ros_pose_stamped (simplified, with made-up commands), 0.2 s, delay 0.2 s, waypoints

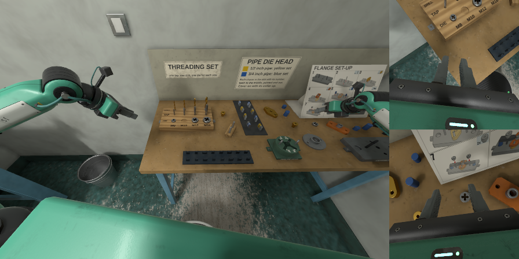R 782 -589 962, 64 1 -77, 1 -100 -1, 52. L 482 319 1076, 47 -34 -81, -58 -81 1, 22. Base. Head 9 47. Camera 133 12 1412, 67 11 -73, 16 -99 0
right_pose: {position: {x: 0.7821, y: -0.5893, z: 0.9622}, orientation: {x: -0.941, y: -0.003, z: -0.339, w: 0.005}}
right_gripper: {position: 0.0521}
left_pose: {position: {x: 0.4816, y: 0.3188, z: 1.0761}, orientation: {x: 0.908, y: -0.288, z: 0.289, w: 0.096}}
left_gripper: {position: 0.0215}
base: {forward: 0.0000, left: 0.0000, turn_left: 0.000}
head: {pan: 0.157, tilt: 0.822}

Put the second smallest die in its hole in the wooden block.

right_pose: {position: {x: 0.7859, y: -0.6105, z: 0.9181}, orientation: {x: -0.940, y: 0.017, z: -0.340, w: -0.005}}
left_pose: {position: {x: 0.4816, y: 0.3190, z: 1.0760}, orientation: {x: 0.908, y: -0.288, z: 0.289, w: 0.097}}
base: {forward: 0.0002, left: 0.0000, turn_left: 0.000}
head: {pan: 0.148, tilt: 0.808}
